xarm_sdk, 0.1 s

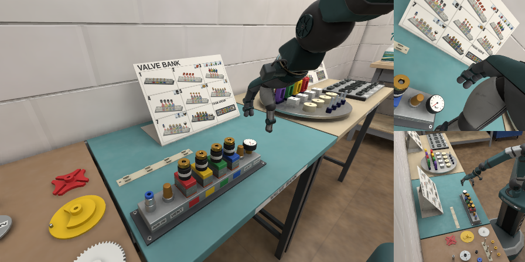R 330 -323 158, -1 -2 -100, 64 -77 1, 80, tips 15 0 124, 22 94 125, 4 95 126. Base. Camera 297 139 360, 36 -80 -47, -92 -40 -2
arm.set_servo_cartesian([330.1, -322.8, 158.0, 179.6, 1.5, 40.0])
arm.set_gripper_position(705)
arm.move_thumb(15.0, -0.5, 124.2)
arm.move_index(21.5, 93.6, 125.1)
arm.move_middle(4.5, 94.6, 125.6)
base.move(0.0, 0.0, 0.0)

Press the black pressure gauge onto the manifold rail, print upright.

arm.set_servo_cartesian([323.4, -315.0, 192.4, 179.7, 0.8, 38.8])
arm.set_gripper_position(707)
arm.move_thumb(15.2, -1.0, 124.4)
arm.move_index(21.5, 93.8, 125.1)
arm.move_middle(4.5, 94.8, 125.6)
